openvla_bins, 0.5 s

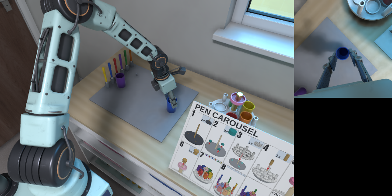R 110 9 982, 28 55 79, 43 66 -62, 47. Base. Camera 822, -4 -67 -74

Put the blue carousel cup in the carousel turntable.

137 97 98 128 138 140 79 128 128 128
